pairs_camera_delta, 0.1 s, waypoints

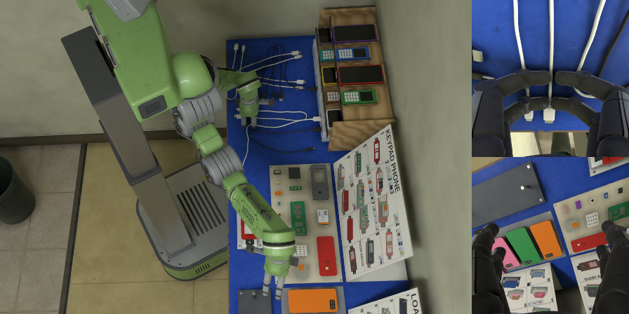R 122 323 1542, 6 46 88, 29 -86 43, 126, tips 18 -74 147, 18 74 147, -18 74 147, -18 -74 147. L 56 -145 2029, 7 40 91, -10 91 -40, 4, tips 18 12 128, 18 -8 127, -18 -9 127, -18 8 127. Base. Camera 2527, -6 -46 -88

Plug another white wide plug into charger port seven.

R: position x=+0 y=+0 z=+0 rotation rx=-0.1 ry=-0.3 rz=-0.7 index index_x=+0 index_y=+0 index_z=+0 middle middle_x=+0 middle_y=+0 middle_z=+0 ring ring_x=+0 ring_y=+0 ring_z=+0 | L: position x=-1 y=+0 z=+1 rotation rx=-0.4 ry=+0.0 rz=+0.0 grip=+5 thumb thumb_x=+0 thumb_y=+3 thumb_z=+4 index index_x=+0 index_y=-7 index_z=+4 middle middle_x=+0 middle_y=-6 middle_z=+4 ring ring_x=+0 ring_y=+6 ring_z=+4 | base forward=+0 left=+0 turn_left=+0.0
